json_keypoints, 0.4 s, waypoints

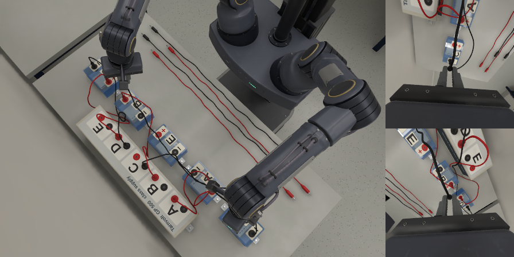R 554 -194 247, 11 -9 -99, 86 -49 15, 11. L 580 351 246, 2 19 -98, -99 -14 -5, 11. Base. Camera 690 268 1131, -20 -21 -96, -73 68 0
{"right": {"points": [540.0, -183.0, 365.3, 540.3, -186.8, 244.4, 567.0, -201.9, 248.9]}, "left": {"points": [577.4, 328.1, 363.7, 564.8, 349.1, 245.2, 595.7, 353.5, 246.9]}, "base": [0.0, 0.0, 0.000]}

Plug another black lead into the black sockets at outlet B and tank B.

{"right": {"points": [562.9, -189.7, 352.6, 583.8, -163.7, 236.9, 599.6, -176.3, 238.7]}, "left": {"points": [645.8, 264.2, 364.7, 645.5, 238.8, 247.0, 665.3, 243.2, 247.7]}, "base": [0.1, 0.2, 0.000]}
